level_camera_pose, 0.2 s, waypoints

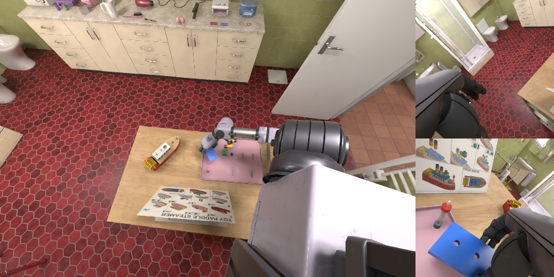R 7 878 328, 0 100 0, -89 0 -45, 52, tips 14 12 124, 23 79 125, 5 79 125, -12 42 56, -28 39 51. L -181 282 -306, 0 100 0, 94 0 -35, 96, tips 15 12 123, 26 -105 124, 5 -106 125, -16 -106 122, -40 -102 103. Base. Head -69 65. Camera 980, 0 91 42, 100 0 0
R502720332500600500411500455052t500500500i500500500m500500500r500500500l500500500 L455570173500600500594500465096t500500500i500500500m500500500r500500500l500500500 B500500500 E500500

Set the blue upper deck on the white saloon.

R487719334500600500402500478037t505541489i498479496m500480494r500500501l500500501 L455570173500600500593500465096
